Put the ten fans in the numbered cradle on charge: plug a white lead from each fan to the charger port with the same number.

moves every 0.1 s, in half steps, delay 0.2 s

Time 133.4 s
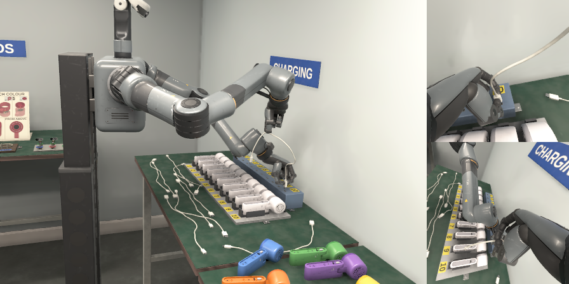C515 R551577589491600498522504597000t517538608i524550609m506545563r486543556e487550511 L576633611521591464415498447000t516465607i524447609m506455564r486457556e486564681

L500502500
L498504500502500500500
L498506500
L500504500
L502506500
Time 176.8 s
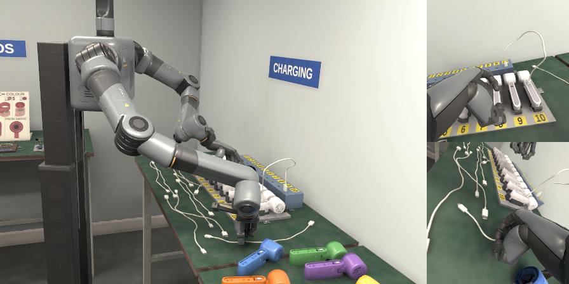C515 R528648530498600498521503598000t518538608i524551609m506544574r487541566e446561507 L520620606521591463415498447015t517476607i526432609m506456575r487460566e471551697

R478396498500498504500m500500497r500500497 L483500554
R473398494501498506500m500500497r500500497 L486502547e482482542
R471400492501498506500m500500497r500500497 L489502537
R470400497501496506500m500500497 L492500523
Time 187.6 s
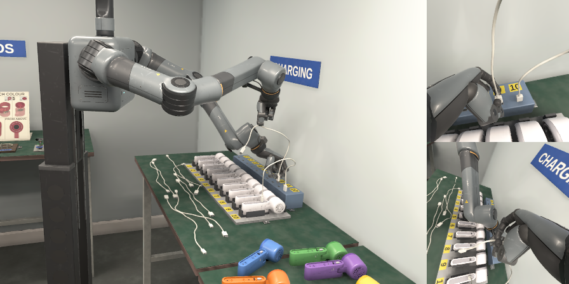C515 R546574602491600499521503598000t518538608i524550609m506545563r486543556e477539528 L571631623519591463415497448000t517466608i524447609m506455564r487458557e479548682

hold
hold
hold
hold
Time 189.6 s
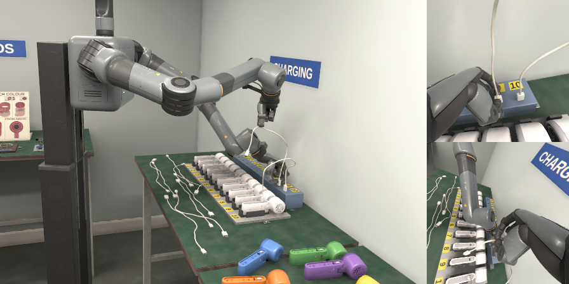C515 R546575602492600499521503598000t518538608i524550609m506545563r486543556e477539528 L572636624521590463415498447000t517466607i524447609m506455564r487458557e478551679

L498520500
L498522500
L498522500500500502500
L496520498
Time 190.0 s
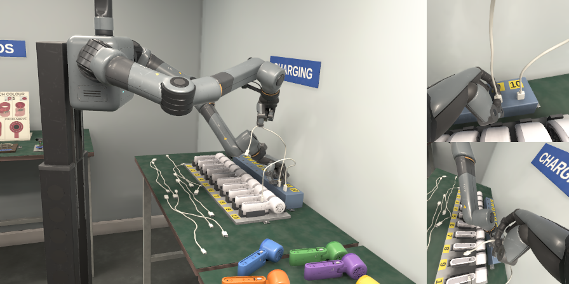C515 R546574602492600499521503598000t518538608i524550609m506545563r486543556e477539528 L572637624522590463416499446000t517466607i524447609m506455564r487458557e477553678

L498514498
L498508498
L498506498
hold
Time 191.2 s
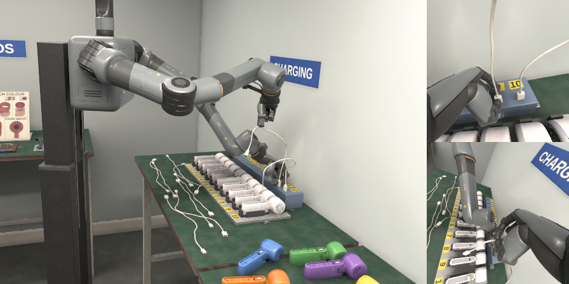C515 R547575602492600499521503598000t518538608i524550609m506545563r486543556e477539528 L571637624521590463416498446001t517467607i525446609m506455564r487458557e477552680

R498500502500502500500 L441454519500496500500t500510501i501486500m500501505r500501505e494460573
R500508502500504500500 L423456495500494502500m500502507r500501505e489472559
R500518500500504500500 L413462471500494502500t501503500m500501507r500501506e490480541
R502534500500508500500 L412468457500494502500m500500506r500501505e494490523
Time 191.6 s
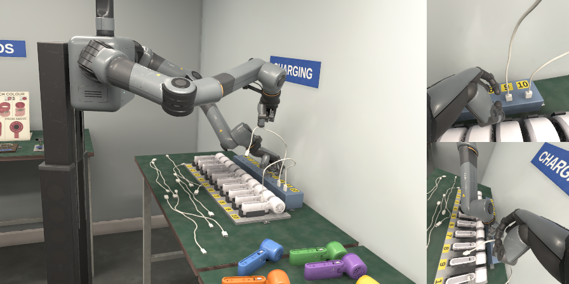C515 R547575602492600499522503597000t518538608i524550609m506545563r486543556e476539528 L563629629523590464417498444013t517475608i525436609m506456567r487459560e476545694

R506546501500514500500 L415470451500494504500e499494508
R506552503500514500500 L419472445499492512500r500500502e505494494
R506552503500514500500 L429472442500492520500m500500501
R506544503500512500500 L445478441500494526500
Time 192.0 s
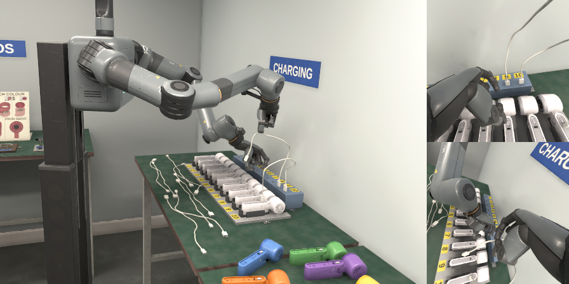C515 R548583602491600499530503595000t518538608i524550609m506545563r486543556e475543528 L544622620522591465420496440016t518476607i526431609m506456574r487460566e476543697

R504536502502510498500 L463486443500496528500
R502526500500508498500 L480492460500498524500
R502516500 L494496476499498516500
R500506502500502500500 L499498490499500508500
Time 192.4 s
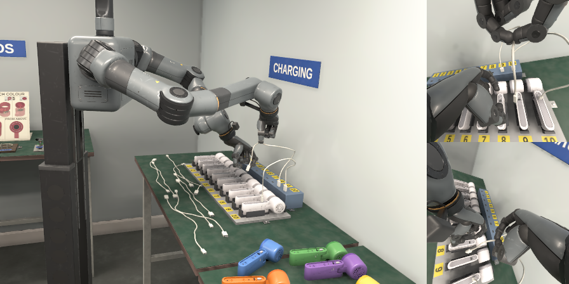C515 R548592603492600500537503593000t518538608i524550609m506545563r486543556e474547528 L533618608507593465424482437016t518476607i526431609m506456574r487460566e479543690

hold
hold
R500498500
hold
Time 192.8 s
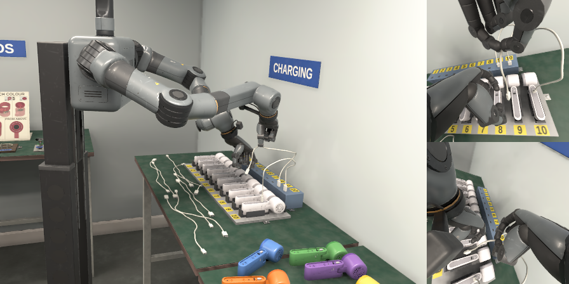C515 R549593603492600500539503592000t518538608i524550609m506545563r486543556e473547528 L533617606502593464426478437016t518476607i526431609m506456574r487460566e479542689

hold
R502500498504504502500 L500500500502498500500
R502498498510508503500 L498500502504496500500
R501498494518512504500 L496498500508492499500
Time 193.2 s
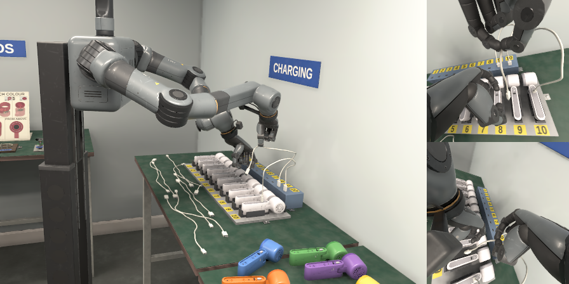C515 R549593603492600501539503592000t518538608i524550609m506545563r486543556e473547528 L533617606502594465426478437016t518476607i526431609m506456574r487460566e479542688

R501500490523516506500 L496498500510490501500e508494479
R501502488523516506500t502516490 L498500500510492501500
R499500492520514504500 L498500500510494499500
R498500498514510503500 L498500502506494499500
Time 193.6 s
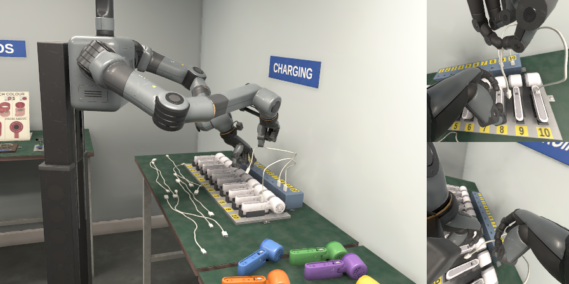C515 R549593602488598515548492587000t518538608i524550609m506545563r486543556e470551524 L532617607504595470430482431016t518476607i526431609m506456574r487460566e481542685

R498500500508508501500 L498500502504496500500
R500502500504504502500
L500500500
hold
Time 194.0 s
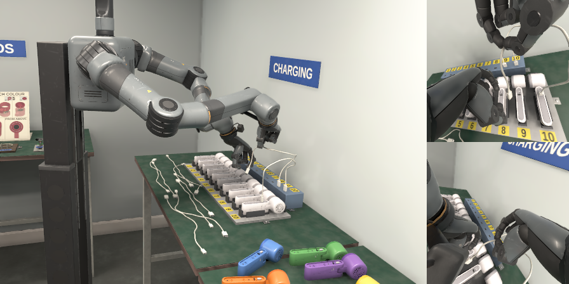C515 R549593601488596525554485583000t518538608i524550609m506545563r486543556e467553523 L532617607505597474432485428016t518476607i526431609m506456574r487460566e481542683

hold
L513504483502492500500t500497500i500503500
L523506466504482498500t500495500i500505500
L519506466504478498500i500505500
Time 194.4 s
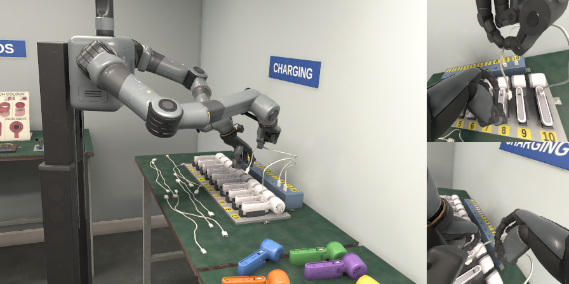C515 R549593601488596525554485583000t518538608i524550609m506545563r486543556e467553523 L532617607505597475432485428016t518476607i526431609m506456574r487460566e481543681

R500500496 L508504479504480498500i500505500
L503500492504488498500i500505500
Lt500499500i500505500
Lt500498500i500505500
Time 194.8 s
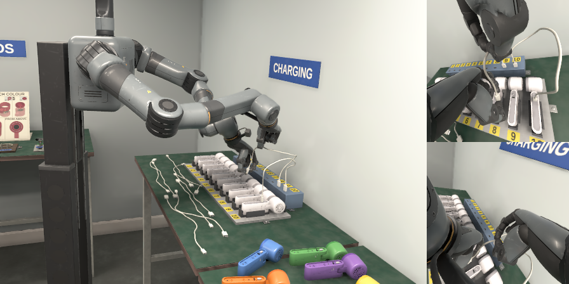C515 R549593601488596525554485583000t518538608i524550609m506545563r486543556e467553523 L536619601510597479442488419008t518471607i525437609m506456574r487460566e482545672

Lt500497500i500506500
Lt499497500i499506500
Lt499496500i499506499
Lt500496500i500503499
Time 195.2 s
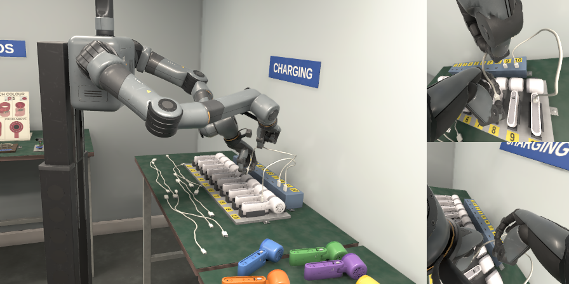C515 R549593602488596525554485583000t518538608i524550609m506545563r486543556e467553523 L536618601511597480444489418003t518469608i525443609m506456574r487460566e482545671

Lt501498499i500503498
Lt502494496i500507495m500500498r500500498
Lt502489494i499511492m500500497r500500497
L502500500t502488494i499511493
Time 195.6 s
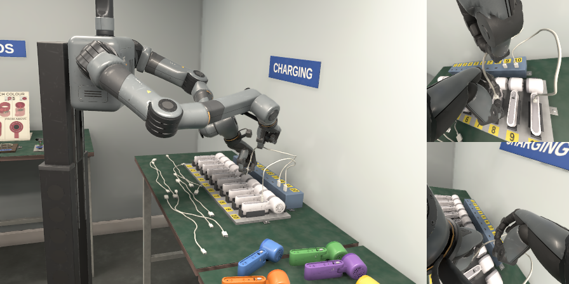C515 R549593601488596525554485583000t518538608i524550609m506545563r486543556e467553523 L536618601510597480444489418000t517467608i524447609m506456574r487460566e482545671

Lt502487495i499512493m500500497r500500497
Lm500500497r500500497
Lt503487494i499513492m500500497
Lm500500497r500500497
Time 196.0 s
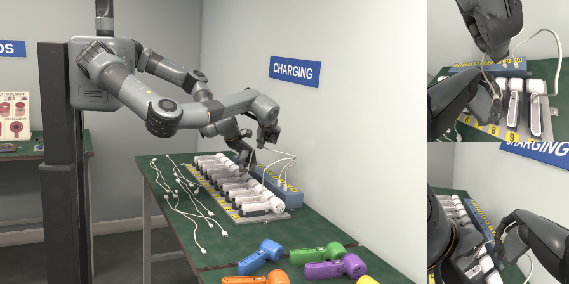C515 R549593601488596525554485583000t518538608i524550609m506545563r486543556e467553523 L536619601510597480444489418000t516465607i524448609m506456571r487460563e482545671

hold
Lt503493497i500507496r500500499
Lt501499500i500501500m500500501r500500501
Lt500501500i500499500m500500502r500500502
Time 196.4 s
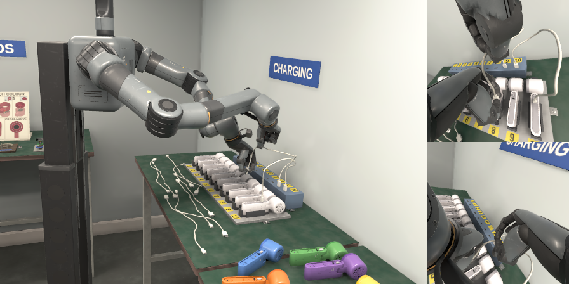C515 R549593601488596525554485583000t518538608i524550609m506545563r486543556e467553523 L536619601510597480444489418000t515465607i524449609m506456568r487460560e482545671

Lt500502500i500498500
Lt500503500i500497500
Lt500503500i500497500
Lt501508501i501489499m500500502r500500502
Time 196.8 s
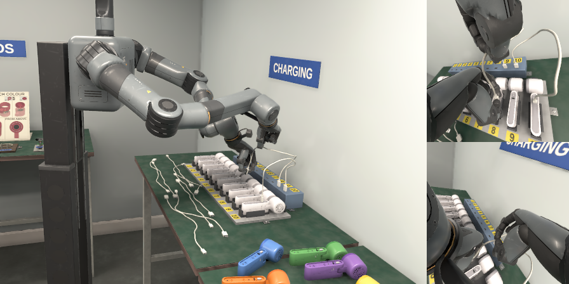C515 R549593601488596525554485583000t518538608i524550609m506545563r486543556e467553523 L536619601510597480444489418000t515467607i524447610m506456569r487460561e482545671

Lt502510500i502486499m500500504r500500503
Lt502508501m500500504r500500504
Lt501502500m500500503r500500503
Lm500500502r500500502
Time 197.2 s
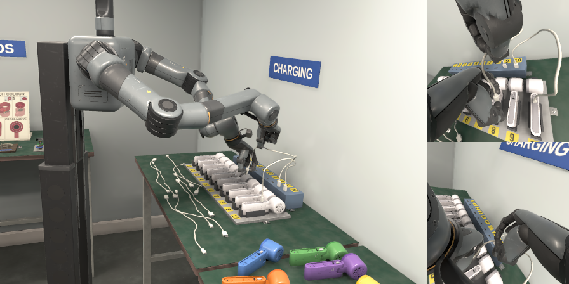C515 R549593601488596525554485583000t518538608i524550609m506545563r486543556e467553523 L536619601510597480444489418013t516475608i526435609m506456572r487460563e482545671

hold
Lr500500501
hold
L495498506
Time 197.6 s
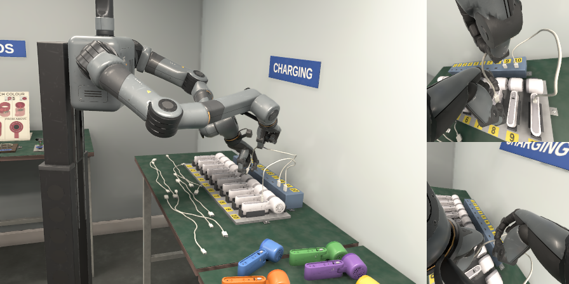C515 R549593601488596525554485583000t518538608i524550609m506545563r486543556e467553523 L536619601510597480444489418015t517476608i526432609m506456574r487460566e482545671

L482494522e500492528
L473490531e499490540
L473492531
L480496522
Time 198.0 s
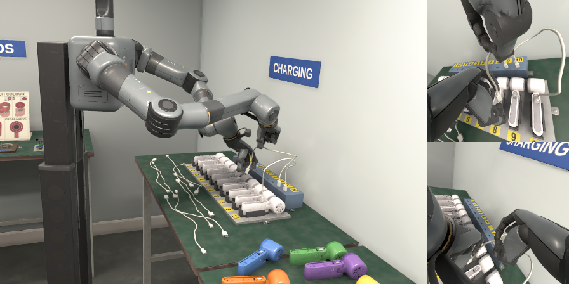C515 R549593601488596525554485583000t518538608i524550609m506545563r486543556e467553523 L535618603511597480444489418015t517476608i526432609m506456574r487460567e482544673

L491498511
hold
hold
hold
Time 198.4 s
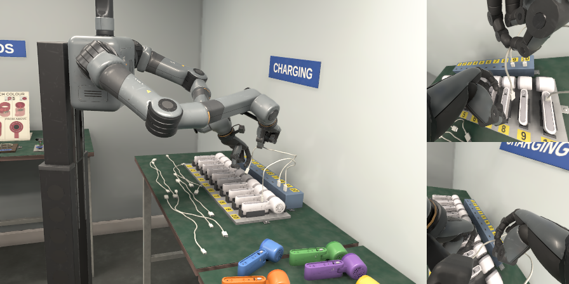C515 R549593601488596525554485583000t518538608i524550609m506545563r486543556e467553523 L531617608511597479444489418015t517476608i526432609m506456574r487460567e481544679

L514506481504494496500t500498500i500501500
L529512463507486493500t500495500i499505500
L525510466509482491500
L514504479509484491500i499505500
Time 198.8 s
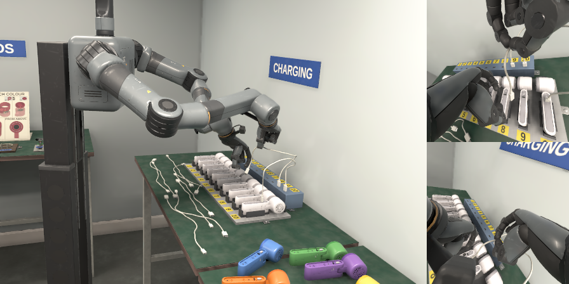C515 R549593602488596525554485583000t518538608i524550609m506545563r486543556e467553523 L533618605513597481446491416014t517475608i526432609m506456574r487460567e482545672

L505500492505490494500i499505500
Lt500499500i499505500
Lt500498500i499505500
Lt500497500i499505500
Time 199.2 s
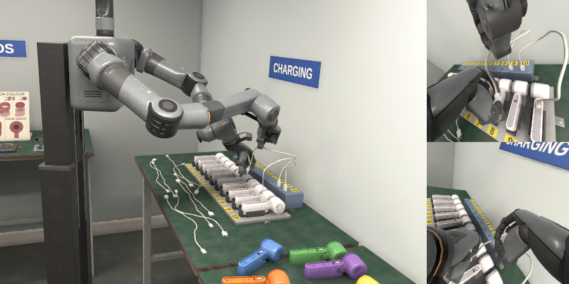C515 R549593601488596525554485583000t518538608i524550609m506545563r486543556e467553523 L536619601519598488454498411007t517471608i525438609m506456574r487460567e481546665

Lt500497500i499505500
Lt500496500i499505500
Lt500496500i499505500
Lt500500499i500501500
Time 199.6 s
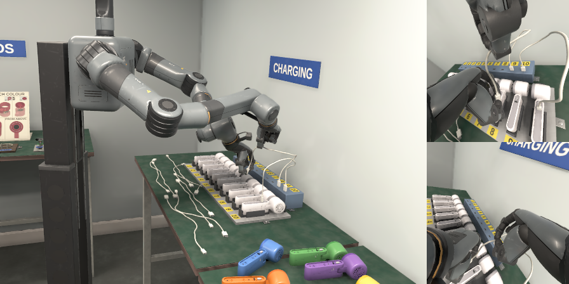C515 R549593601488596525554485583000t518538608i524550609m506545563r486543556e467553523 L536619602519597488454498411001t517468608i525445609m506456574r487460567e481546665

Lt501496497i500504497m500500499r500500499
Lt502491495i499508494m500500497r500500497
Rt501512493i499490492m500499502r500499502 L500500498t502487494i499511492
R502498498t500502497i500501497m500500506r500499505 Lm500500497r500500497
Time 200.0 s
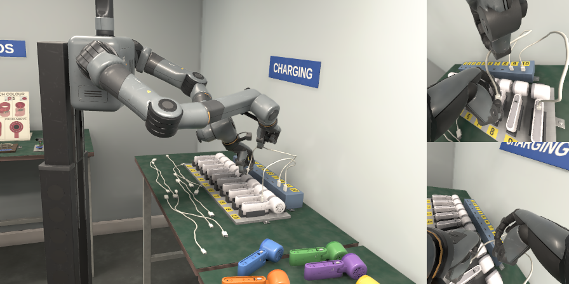C515 R549593601488596525554485583000t518538608i524550609m506545563r486543556e467553523 L536619602519597488454498411000t517466607i524448608m506456574r487460566e481546665

R503486490t500494499i501510499m500499510r500496507 L502504498498506498500t503487494i499512493m500500497r500500497
R502472478t499492500i501511500m500501507r500498507 L508510499495512494500t503487494m500500497r500500497
R501454460t500491501i501510501m500500506r500500506 L512516501495520490500m500500497r500500497
R495444446t500496501m500500503r500501504 L514522501493528489500i499512492m500500497r500500497e501496530
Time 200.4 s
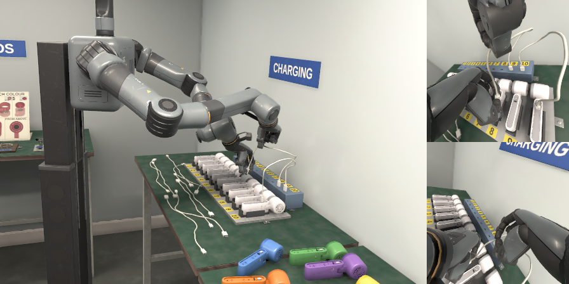C515 R549591600488596525554485583000t518537606i525556608m506544571r487540562e467552521 L536619601520597486452498412000t516465607i524448608m506456570r487460562e481547666

R493442440i500501500 L516526501491530487500e501494534
R489448447 L516526501489530487500m500500497r500499498
R493462460 L516526501487530489500
R496476474500500500500 L516528503487530491500
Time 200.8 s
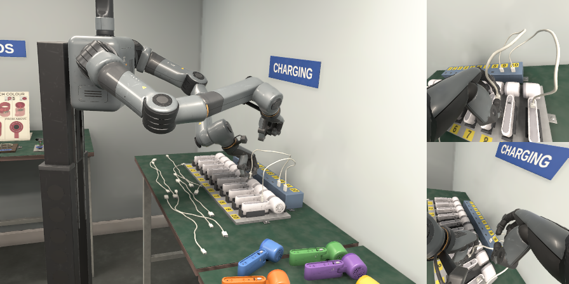C515 R548580589488596525554485582006t517531608i525563609m506544575r487541567e464548514 L540624601525594477435498424000t516465607i524448609m506456567r487460559e481546672

R497490488 L516530503489526491500m500499498r500499499
L514528503489522491500
R500500500 L510528501492518495500
L508528499494514497500
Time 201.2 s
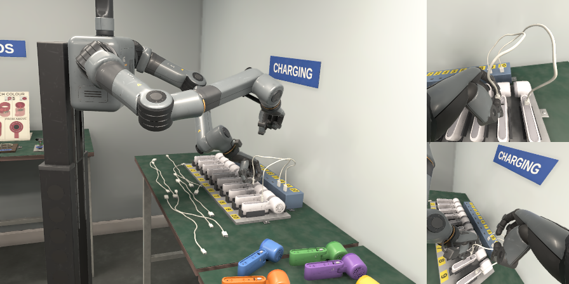C515 R547575584488596525554485583006t517531608i525562609m506544575r487541567e463546511 L543630600525590464421497439000t516465607i524448609m506456564r487458558e479549678

L506522499496508496500e486524505
L502516502e486524505
Re502494496 L500508500e490512503
L500502500500500500500e496504500
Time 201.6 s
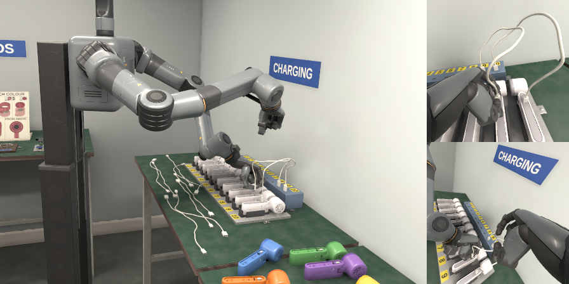C515 R547575584488596525554485583006t517531608i525562609m506544575r487541567e463546512 L545635600524588459416497446000t516465607i524448609m506455563r487458557e478552679

hold
hold
L498504500496500500500
L500508502494498499500e489518507
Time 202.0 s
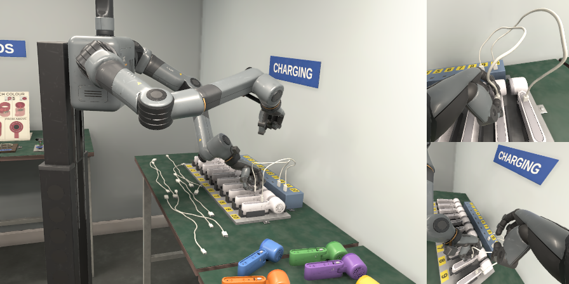C515 R547575584488596525554485583006t517531608i525562609m506544575r487541567e463545511 L545636600524588458416497446000t516465607i524448609m506455563r487458557e477553679

L500508502494498499500e485524507
L500506500e486520505
L500506502e492512501
L500510500498498500500e496508498
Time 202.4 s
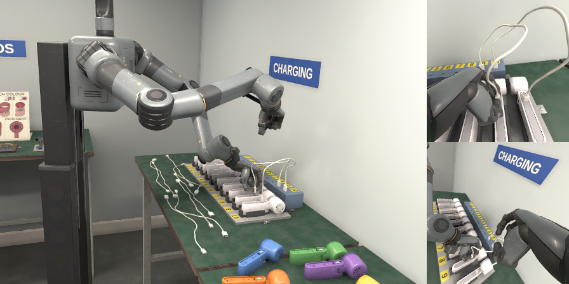C515 R547575584488596526554485583006t517531608i525562609m506544575r487541567e463546511 L545637600524586455416495446000t516465607i524448609m506455563r487458557e474557680

L500510500e498506496
L500510500
L500508502
hold
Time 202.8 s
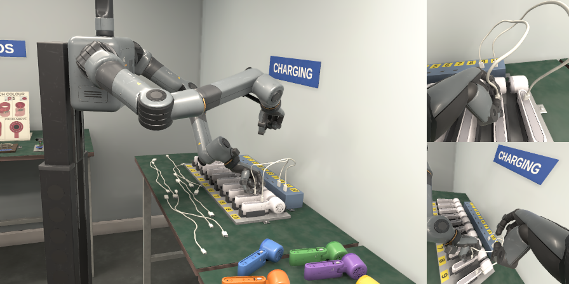C515 R547575584488596525554485583006t517531608i525562609m506544575r487541567e463546511 L545639600525586454417495445000t516465607i524448609m506455563r487458557e474558680

hold
hold
L498510500498500498500
L498516502t504485493i499514490r500499499e488518499
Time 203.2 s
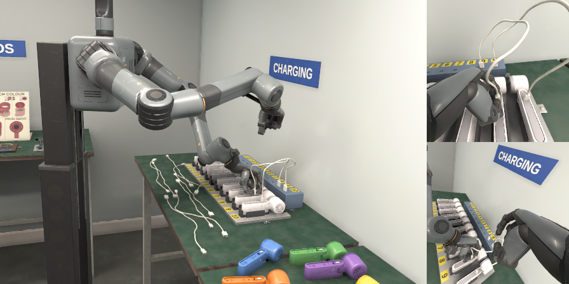C515 R547575584488596525554485583006t517531608i525562609m506544575r487541567e463546511 L545639600525585454416495445000t516465607i524448609m506455563r487458557e473559680

L498516502498500500500e486522497
L498516502500500500500e486520497
L498516500501500494500
L496516500503500492500
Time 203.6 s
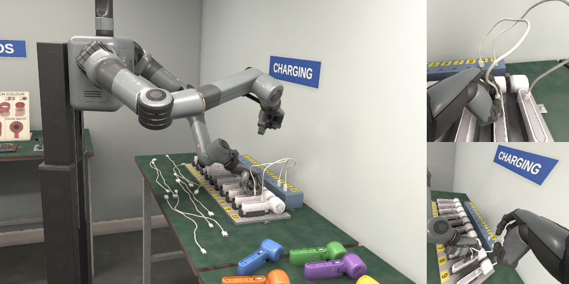C515 R547575584488596525554485583006t517531608i525562609m506544575r487541567e463545511 L545640600526584453416495445000t516465607i524448609m506455563r486457556e471562680

L500516502501500506500
L502516502496500518500
L500516500497500510500
L498514500503498494500
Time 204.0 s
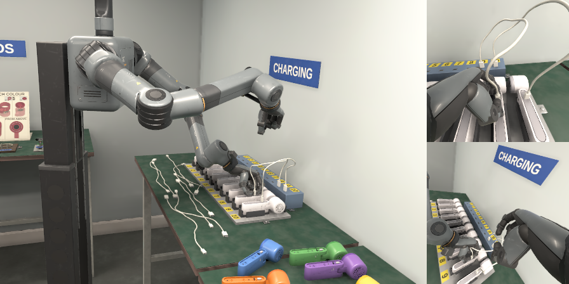C515 R547575584488596525554485583006t517531608i525562609m506544575r487541567e463545511 L545640600527584453416497445000t517465607i524448608m506455563r486457556e471562680

L498510500
L498506500500500500500
L500504500
L500504500500500502500
